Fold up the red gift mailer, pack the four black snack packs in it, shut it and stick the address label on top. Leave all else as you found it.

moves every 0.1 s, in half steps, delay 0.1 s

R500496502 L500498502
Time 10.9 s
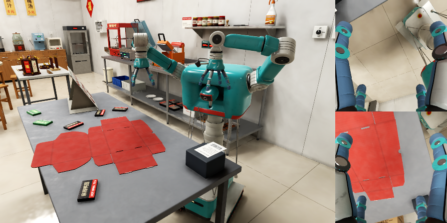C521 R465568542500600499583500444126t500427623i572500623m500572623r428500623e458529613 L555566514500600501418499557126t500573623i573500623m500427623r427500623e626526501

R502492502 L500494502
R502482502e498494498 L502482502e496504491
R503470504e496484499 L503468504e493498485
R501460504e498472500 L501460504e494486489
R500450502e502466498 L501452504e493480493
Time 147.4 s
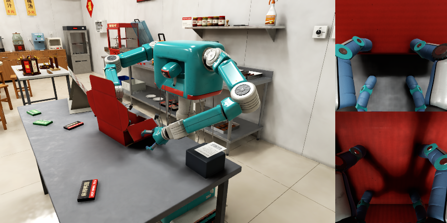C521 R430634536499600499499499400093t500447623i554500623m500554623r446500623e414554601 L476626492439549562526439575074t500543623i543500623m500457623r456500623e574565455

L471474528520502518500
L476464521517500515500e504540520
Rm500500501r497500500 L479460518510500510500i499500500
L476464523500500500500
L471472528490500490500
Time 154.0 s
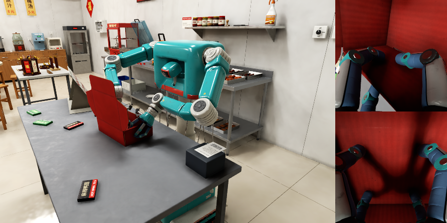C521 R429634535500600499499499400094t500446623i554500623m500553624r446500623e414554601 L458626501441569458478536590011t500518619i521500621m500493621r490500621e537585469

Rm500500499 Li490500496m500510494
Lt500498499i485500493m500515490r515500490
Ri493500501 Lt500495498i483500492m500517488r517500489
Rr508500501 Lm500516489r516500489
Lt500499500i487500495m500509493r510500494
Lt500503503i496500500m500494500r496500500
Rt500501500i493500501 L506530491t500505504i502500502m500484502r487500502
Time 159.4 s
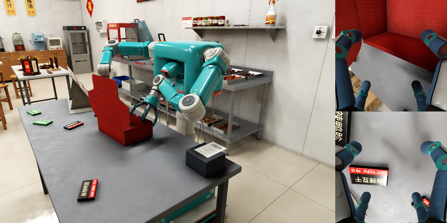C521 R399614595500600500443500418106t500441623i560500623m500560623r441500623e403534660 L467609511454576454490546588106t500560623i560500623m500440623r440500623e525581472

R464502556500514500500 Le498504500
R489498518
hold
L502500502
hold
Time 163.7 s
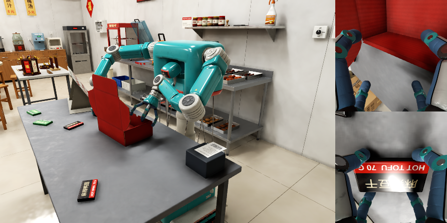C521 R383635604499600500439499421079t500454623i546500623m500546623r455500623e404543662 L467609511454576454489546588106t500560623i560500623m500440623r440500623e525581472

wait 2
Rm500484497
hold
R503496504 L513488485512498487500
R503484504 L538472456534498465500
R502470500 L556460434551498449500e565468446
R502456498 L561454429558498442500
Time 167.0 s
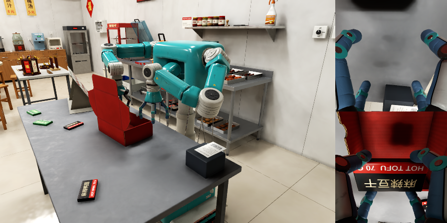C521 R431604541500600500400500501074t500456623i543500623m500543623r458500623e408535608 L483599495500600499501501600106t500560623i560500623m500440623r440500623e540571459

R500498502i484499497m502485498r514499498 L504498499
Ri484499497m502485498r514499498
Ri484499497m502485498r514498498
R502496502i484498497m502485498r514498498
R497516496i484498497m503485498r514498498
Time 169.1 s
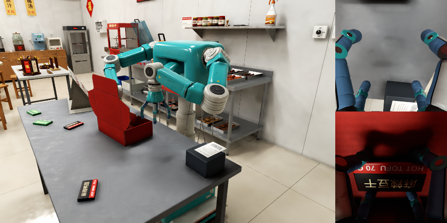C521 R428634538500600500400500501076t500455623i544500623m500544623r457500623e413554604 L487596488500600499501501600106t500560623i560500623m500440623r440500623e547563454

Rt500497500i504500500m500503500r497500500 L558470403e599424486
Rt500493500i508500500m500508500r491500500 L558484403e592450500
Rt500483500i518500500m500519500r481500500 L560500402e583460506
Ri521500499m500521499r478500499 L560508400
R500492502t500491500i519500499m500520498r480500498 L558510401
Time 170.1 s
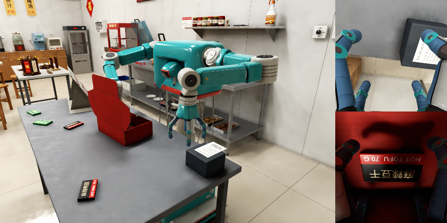C521 R429627538500600500400500501115t500438624i566500622m500566622r434500623e411549604 L518595434500600499500501600106t500560623i560500623m500440623r440500623e588537454

R510406508 L555536409
R517400515r501500500e489438515 L554548412
R515420513 L552554414
R507460507i499500500 L553556416
L542542435
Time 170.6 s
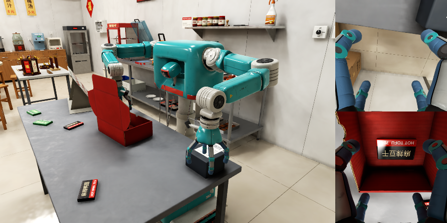C521 R431604541500600500400500501111t500438624i563500623m500562623r438500623e408535608 L532607408499600499499501600106t500560623i560500623m500440623r440500623e588542454

L518518470
L505500495
hold
R500498502 L500496502500500498500
hold
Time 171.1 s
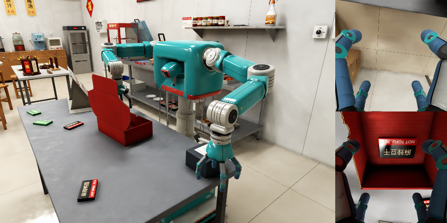C521 R431603541500600500400500501111t500438624i562500623m500562623r438500623e408534608 L538613400499600499499501600106t500560623i560500623m500440623r440500623e586546454

hold
B500500497
B500500488
B500500474
B500499461
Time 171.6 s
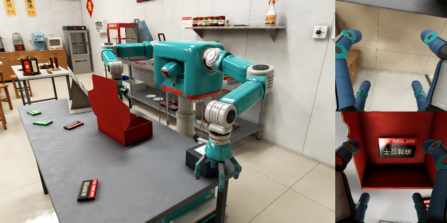C521 R431603542500600500400500502111t500438624i562500623m500562623r438500623e408534609 L536613399500600499501501600106t500560623i560500623m500440623r440500623e584546453

L498498500 B500498451
R498498502 B500497442
L496498501 B500495433
B500494428
B500491427
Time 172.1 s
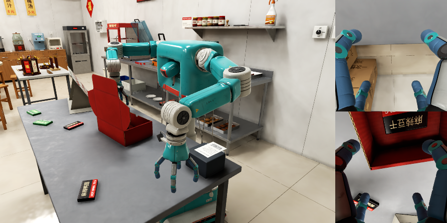C521 R424603560500600500402500522111t500438624i562500623m500562623r438500623e415534630 L499613400500600499520501598106t500560623i560500623m500440623r440500623e557546443

L500498500 B500489427
B500486429
B501484433
B502481438
B503479448
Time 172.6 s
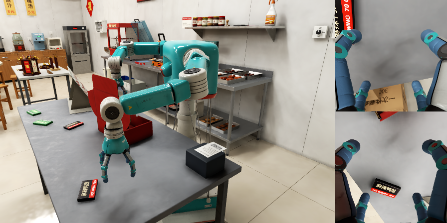C521 R421603586500600500411500547111t500438624i562500623m500562623r438500623e431534656 L451613411500600499545501589106t500560623i560500623m500440623r440500623e518546438

B503478461
L504498499 B503476477
B503475490
R504496499 L506496499
hold
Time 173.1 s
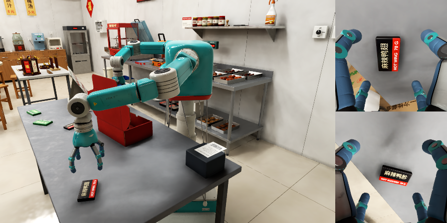C521 R421603599500600500419500558111t500438624i562500623m500562623r438500623e440534667 L427613422500600499557501582106t500560623i560500623m500440623r440500623e497546439

L502498500
hold
L502498500
hold
hold
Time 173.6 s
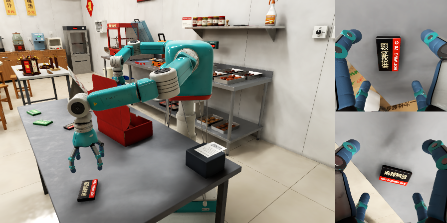C521 R421603599500600500419500558111t500438624i562500623m500562623r438500623e440534667 L427613422500600499557501582106t500560623i560500623m500440623r440500623e497546439

hold
hold
R487520529500514500500t500501500i496500501m500498501r503500501 L496502503 B500500500
R473540556500530500500t500506500i490500501m500491501r510500501 L493504504502500500500
R467550570500536500500t500501500i497500501m500498500r503500501 L495502505
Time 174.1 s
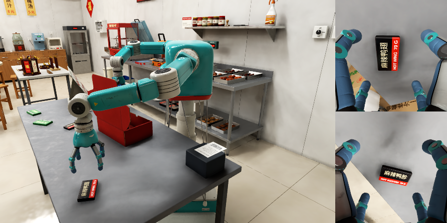C521 R420605601500600500421500561111t500438624i562500623m500562624r438500623e440535668 L428613422500600499556501583106t500560623i560500623m500440623r440500623e498546439

R468546564498532500500t500506501i491500501m500491501r509500501
R481526538500520500500t500499499i504500499m500503499r496500499 L500500500
R496506513500506502500t500499499
Rr495500499 L502498500500502500500
L500498500
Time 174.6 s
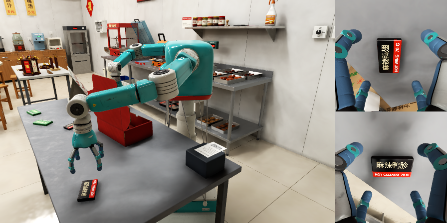C521 R413614614500600500437500577103t500441623i557500624m500557624r443500624e443541677 L426614422500600500556500583106t500560623i560500623m500440623r440500623e496547439

hold
hold
hold
hold
R502496500
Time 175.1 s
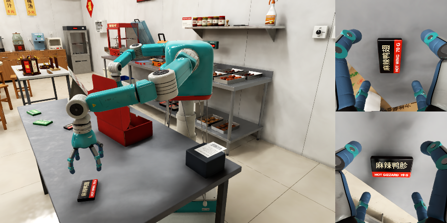C521 R413614614500600500437500577106t500440623i560500623m500560623r441500623e443541677 L426614422500600500557500582106t500560623i560500623m500440623r440500623e496547440

hold
hold
R502498500
hold
R502514510 L504512487
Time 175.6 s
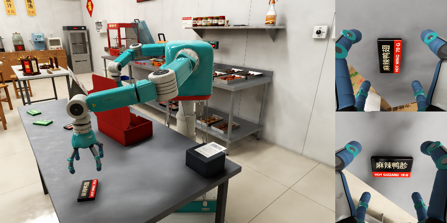C521 R413614613500600500436500577106t500440623i560500623m500560623r441500623e443541677 L426614422500600500557500582106t500560623i560500623m500440623r440500623e496547439

R504544530500502500500 L505540464
R504562538500504500500 L507560454
R502560532e509530515 L507560462
R502550522500502500500e505522505 L505550475
R502540512 L504542487
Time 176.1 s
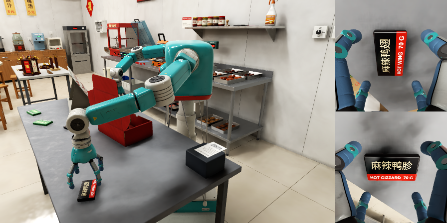C521 R414626620500600500438500578106t500440623i560500623m500560623r441500623e445547681 L427625414500600500557500582106t500560623i560500623m500440623r440500623e492554442

R503534504 L505534493500498500500
R502528500 L504528497
R502518500 L502518500
hold
hold
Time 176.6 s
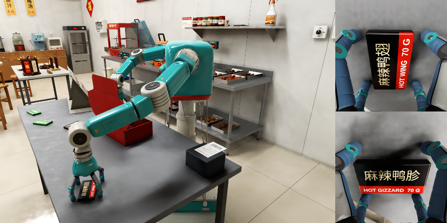C521 R414635621500600500438500579107t500440623i560500623m500560623r441500623e445552680 L427635412500600501556500583106t500560623i560500623m500440623r440500623e489560445

hold
Rt500508500i495500500m500496500r503500500 Lt500493500i496500500m500504500r503500500
Rt500509500i494500500m500495500r504500500 Lt500492500i495500500m500505500r504500500
Rt500507500 Lm500505500
Rt500502500i494500500m500494500r505500500 Lt500498500i495500500m500505500r504500500
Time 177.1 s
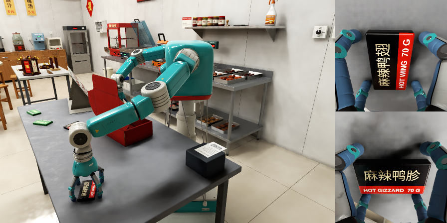C521 R414635622500600500438500579100t500446623i557500623m500559623r442500623e445552680 L427635412499600501556500583099t500555623i559500623m500443623r442500623e489560445

Rt500499500i494500500m500494500r505500500 Li494500500m500505500r504500500
Rt500499500i493500500m500494500r505500500 Lm500505500r504500500
Rt500501500i494500500m500494500r506500500 Lt500499500i494500500m500505500r504500500
Rt500502500i494500500m500494500r506500500 Lt500498500i494500501m500505500r504500500
Rt500503501i494500501m500494501r506500501 Lt500497500i493500501m500505500r505500500
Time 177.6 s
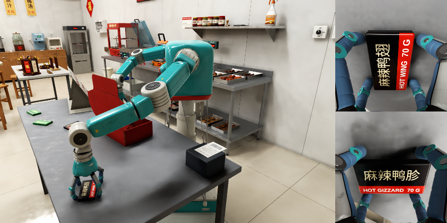C521 R414635622500600500438500579092t500447623i551500622m500553623r446500623e445552680 L427635412500600501556500583090t500553623i555500622m500449623r447500623e489560445

Ri494500501m500494501r506500501 Lt500497500m500505500r505500500
Rt500503500i494500500m500494500r506500500 Lt500497500m500505500r505500500
Ri495500500m500495500r505500500 Lt500497500i495500500m500501500r500500499
Rt500503499i500500501m500500501r505500500 Lt500497500i495500500r499500500
Rt500503500i500500501m500501500r505500500 Lt500497500i495500500
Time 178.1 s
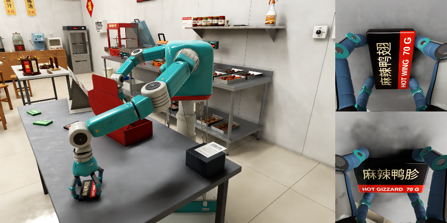C521 R414635622500600500438500579083t500451623i546500623m500548623r451500623e445552680 L427635413499600501556500583081t500549623i552500623m500454623r451500623e489560445

Rt500504500r501500500 Lt500496500i494500500
Rt500502500i494500500m500494500r505500500 Lt500495500
Rt500506499i487500498m500486499r512500499 Lt500501500i494500500
Rt500511499i480500497m500479498r519500498 Lt500496500i493500500m500507500r507500500
Lt500492499i486500499m500514498r514500499
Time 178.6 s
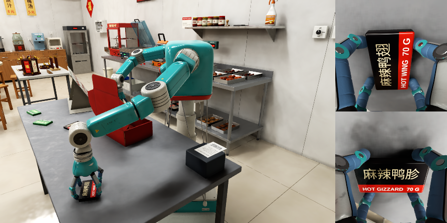C521 R414635622500600500438500579081t500453623i546500623m500548623r453500623e445552680 L427635412500600501556500583079t500546623i549500623m500453623r450500623e489560445

Lt500486498i481500498m500519497r519500498
Rt500510499 Li481500498
hold
hold
R502486500 L500488500
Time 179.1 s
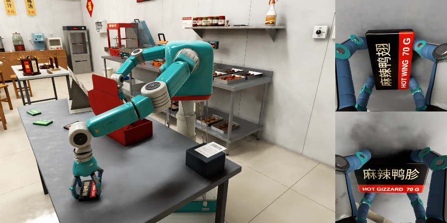C521 R414635622500600500438500579079t500455623i545500623m500546623r454500623e445552680 L427635412500600501556500583075t500544623i547500623m500456623r453500623e489560445

R502470500 L500474500
R500452500500500500500 L500460500
R502442500 L500452500
R502424500 L502442500
R507412503e502444518 L500430500
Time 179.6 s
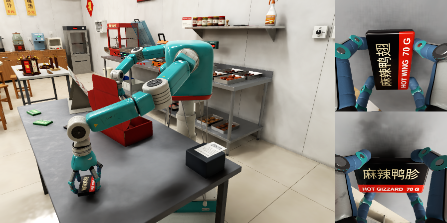C521 R414626622500600500438500579079t500455623i545500623m500546623r454500623e445547682 L427628412500600500556500583075t500544623i546500623m500456623r453500623e491556443

R525414513 L502416500
R547426523 L502410500
R574442524 L500440502
R585458520500502500500
R557476511 L502498500
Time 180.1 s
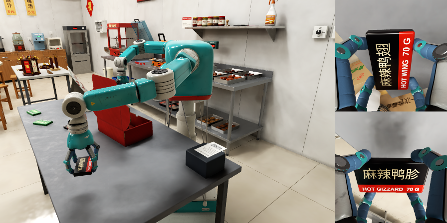C521 R424606626500600500438500579079t500455623i545500623m500546623r454500623e449534691 L427609412500600500557500582075t500544623i546500623m500456623r453500623e494547440

R521490504
hold
hold
hold
hold
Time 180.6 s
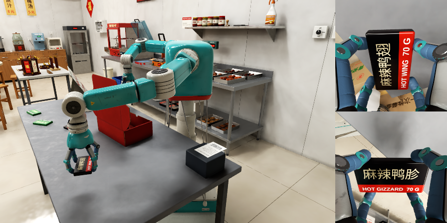C521 R431603627500600500439500579079t500455623i545500623m500546623r454500623e451532694 L427609412500600500557500582075t500544623i546500623m500456623r453500623e494547440

R500498500
hold
hold
R502498500
hold
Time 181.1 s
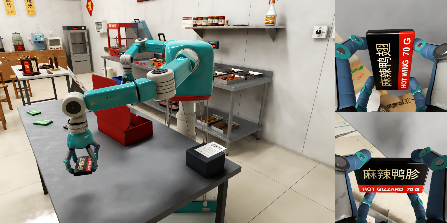C521 R431603627500600500439500579079t500455623i545500623m500546623r454500623e451532694 L427609412500600500557500582075t500544623i546500623m500456623r453500623e494547440

hold
B500500502
Ri482501497m501482497r517501498 B500500509
Ri482501497m501482497r517501498 B499500520
Ri482501497m501482497r517501498 L504496499 B499500532
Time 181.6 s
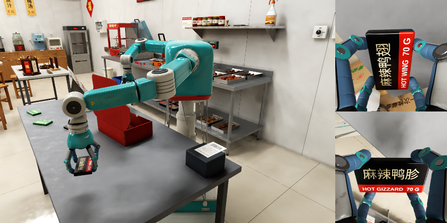C521 R430604626500600500439500579079t500455623i545500623m500546623r454500623e450532694 L428609412500600500556500583075t500544623i546500623m500456623r453500623e495547440

Ri482501498m501482498r517501498 B499501541
R500498498i482501498m501482498r517501498 L504496497 B498503549
Ri482501498m501482498r517501498 B498504557
Ri482501497m501482498r517501498 B498505564
R502496500i482501497m502482498r517501498 L502498500 B498508569
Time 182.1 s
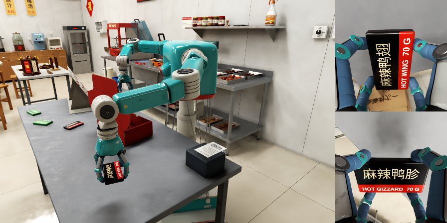C521 R426604612500600500427500568079t500455623i545500623m500546623r454500623e434532682 L458608400500600500542500591075t500544623i546500623m500456623r453500623e519547438

Ri482501497m502482497r517501498 B497510573
Ri482501497m502482497r517501498 B497512576
R500498498i482501497m502482497r517501498 B496514578
Ri482501497m502482498r517501498 B496517577
Ri482501497m502482498r517501498 L500498500 B495520574
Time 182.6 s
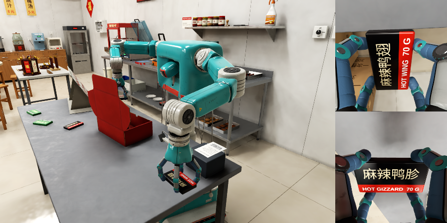C521 R422604585500600500411500545078t500455623i545500623m500546623r454500623e410532654 L512608390500600500515500599075t500544623i546500623m500456623r453500623e560547444

Ri482501497m502482498r517501498 B495523572
Ri482501497m502482497r517501498 B494526568
Ri482501497m502482497r517501498 B494528564
Ri482501497m502482497r517501498 B495531562
Ri482501497m502482497r517502498 B496533559
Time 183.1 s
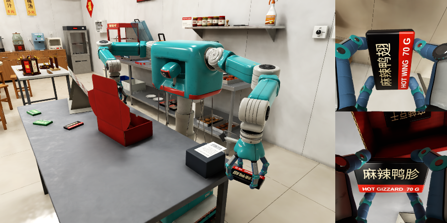C521 R424604559500600500402500520078t500455623i545500623m500546623r454500623e395532623 L562609395500600500489500599075t500544623i546500623m500456623r453500623e594547459

Ri482502497m502482498r517502498 L500498498 B497535547
Ri482502497m502482498r517502498 Li483501498m501517498r517501498 B498537538
Ri482502497m502482498r517502498 Li483501498m501517498r517501498 B499538535
R503496504500500500500i482502497m502482497r517502498 Li483501498m501517498r517501498 B501539528
Ri482502497m502482497r517502498 L500496502i483501498m501517497r517501498 B503540521
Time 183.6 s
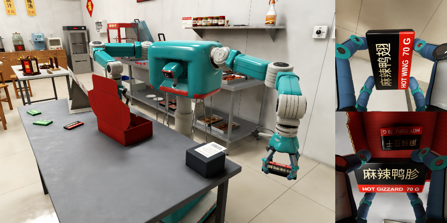C521 R429604546500600500400500506079t500455623i545500623m500546623r454500623e391532606 L590609404500600500475500597075t500544623i546500623m500456623r453500623e612547473

Ri482502497m502482497r517502498 Li483501498m501517497r517501498
Ri482502497m502482497r517502498 L496498499i483501498m501517497r517501498
Ri482502497m502482497r517502498 Li483501498m501517497r517502498
Ri482502497m502482497r517502498 Li483501498m501517497r517502498
Ri482502497m502482498r517502498 Li483501498m501517497r517502498
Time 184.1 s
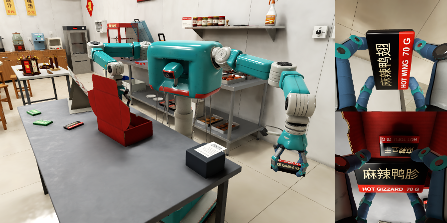C521 R431604543500600500400500501078t500454623i545500623m500546623r454500623e390532600 L597609407500600500471500596075t500544623i546500623m500456623r453500623e616547477

R500496502i482502497m502482497r517502498 Li483501498m501517497r517502498
R501496504i482502497m502482497r517502498 L500496502i483502498m501517497r517502498
Ri482502497m502482497r517502498 Li483502498m501517497r517502498
Ri482502497m502482497r517502498 Li483502498m501517497r517502498
Ri482502497m502482497r517502498 Li483502498m501517497r517502498 B500500500
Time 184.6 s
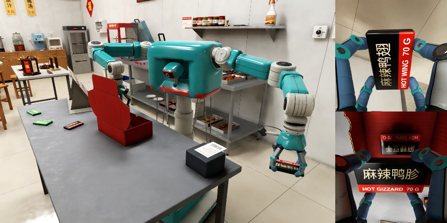C521 R431603544500600500400500502078t500454623i545500623m500546623r454500623e391532601 L596608407500600500471500596075t500544623i546500623m500456623r453500623e616547476

R502498491i482502497m502482497r517502498 Li483502498m501517497r517502498
R511494484498498500500i482502497m503482497r517502498 Li483502498m501517497r516502498
R500496490500500500500i482502497m503482497r517502498 L491498498500502500500i483502498m501517497r516502498
Ri482502497m503482497r517502498 L487498495i483502498m501517497r517502498
R501496504i482502497m503482497r517502498 L500494502i483502498m501517497r517502498
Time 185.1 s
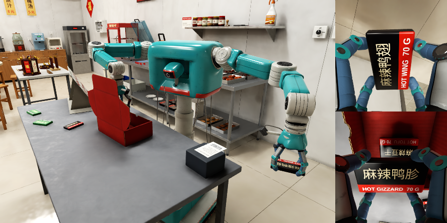C521 R432604541500600500400500502078t500454623i545500623m500546623r454500623e392532600 L596609407500600500472500596075t500544623i546500623m500456623r453500623e616547476

R507494503i482502497m503482497r517502498 L512496508i483502498m501517497r517502498
R504496497i482502497m503482497r517502498 L509498504i483502498m501517497r517502498
Ri482502497m503482497r517502498 L502498502500498500500i483502498m501517497r517502498
Ri482502497m503482497r517502498 Li483502498m501517497r517502498
Ri482502497m503482497r517502498 Li483502498m501517497r517502498
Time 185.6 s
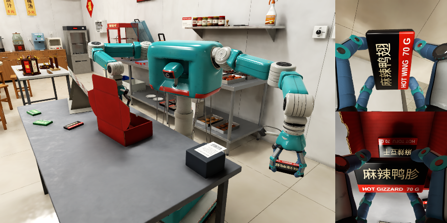C521 R431604541500600500400500502078t500454623i545500623m500546623r454500623e392532599 L595609406500600500471500596075t500544623i546500623m500456623r453500623e615547476

Ri482502497m503482497r517502498 Li483502498m501517497r517502498
Ri482502497m503482497r517502498 Li483502498m501517497r517502498
R497514496500498500500i482502497m503482497r517502498 Li483502498m501517497r517502498
R490546490i482502497m503482497r517502498 Li483502498m502517497r517502498
R485572487i482502497m503482497r517502498 Li483502498m502517497r517502498
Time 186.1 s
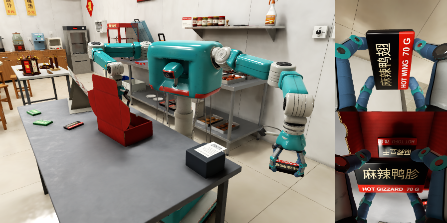C521 R431605541500600500400500502078t500454623i545500623m500546623r454500623e392533599 L595609406500600500471500596075t500544623i546500623m500456623r453500623e616547476

R490584492i482502497m503482497r517502498 Li483502498m502517497r517502498
R497580496i482502497m503482497r516502498 Li483502498m502517497r517502498
R500562500i482502497m503481497r516502498 Li483502498m502517497r517502498
R500544502i482502497m503481497r516502498e505522495 Li483502498m502517497r516502498
R500532502i482502497m503482497r516502498 Li483502498m502517497r516502498
